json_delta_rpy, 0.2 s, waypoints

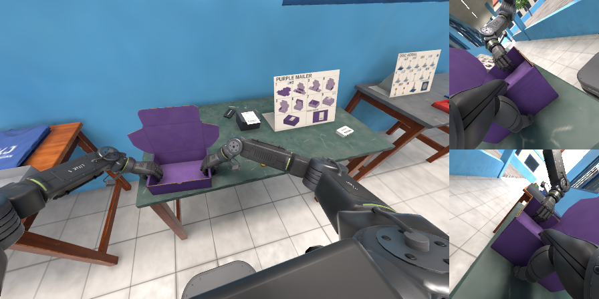R 511 -62 798, 3 12 -99, 18 98 12, 17, tips 13 24 104, 18 53 106, 4 54 106, -11 54 102, -23 57 92. L 544 175 796, -1 -12 -99, 8 99 -12, 10, tips 12 -28 104, 17 -50 105, 4 -51 104, -10 -52 102, -23 -53 91. Base. Camera 128 -23 1374, 65 -18 -74, -27 -96 0

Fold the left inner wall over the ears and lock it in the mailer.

{"right": {"position": {"x": 0.1, "y": -1.8, "z": -10.5}, "rotation": {"roll": 0.9, "pitch": 0.0, "yaw": -0.4}, "grip": 0.16, "thumb": {"thumb_x": 1.0, "thumb_y": 7.0, "thumb_z": -2.0}, "index": {"index_x": 0.0, "index_y": -5.0, "index_z": -2.0}, "middle": {"middle_x": 0.0, "middle_y": -2.0, "middle_z": -1.0}, "ring": {"ring_x": 0.0, "ring_y": -1.0, "ring_z": 0.0}, "little": {"little_x": 0.0, "little_y": -1.0, "little_z": 0.0}}, "left": {"position": {"x": -1.4, "y": 4.2, "z": -12.4}, "rotation": {"roll": -1.3, "pitch": 1.3, "yaw": 0.5}, "grip": 0.08, "thumb": {"thumb_x": 1.0, "thumb_y": -4.0, "thumb_z": -1.0}, "index": {"index_x": 0.0, "index_y": -0.2, "index_z": 0.0}, "middle": {"middle_x": 0.0, "middle_y": -0.1, "middle_z": 0.0}, "ring": {"ring_x": 0.0, "ring_y": -0.2, "ring_z": 0.0}, "little": {"little_x": 0.8, "little_y": 0.5, "little_z": -0.1}}, "base": {"forward": 0.2, "left": 0.0, "turn_left": 0.0}}
